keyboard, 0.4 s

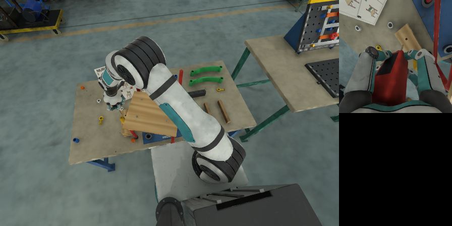R -346 792 483, -20 98 9, 15 12 -98, 37, tips 0 -27 146, 32 1 146, 3 26 142, -9 24 143, -20 -9 144. Base. Head -12 62. Camera 1033, 0 88 47, 100 0 0

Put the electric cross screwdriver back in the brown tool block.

> a3 f1 s1 x15 B -1 -10 0.0
